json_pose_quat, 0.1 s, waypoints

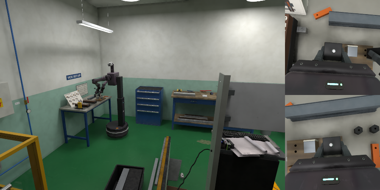R 516 -219 96, 50 -1 -87, -3 -100 0, 48. L 521 -29 129, 49 -1 -87, -3 -100 0, 48. Base. Camera -1345 3174 1052, 22 -94 -25, -97 -23 0
{"right": {"position": [0.516, -0.219, 0.096], "rotation": [0.003, 0.966, -0.013, 0.259], "gripper": 0.048}, "left": {"position": [0.521, -0.029, 0.129], "rotation": [0.003, 0.967, -0.014, 0.256], "gripper": 0.048}, "base": [0.000, 0.000, 0.000]}

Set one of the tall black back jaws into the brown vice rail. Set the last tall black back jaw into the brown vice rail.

{"right": {"position": [0.512, -0.201, 0.135], "rotation": [0.002, 0.966, -0.014, 0.258], "gripper": 0.038}, "left": {"position": [0.519, -0.021, 0.164], "rotation": [0.004, 0.966, -0.013, 0.258], "gripper": 0.038}}
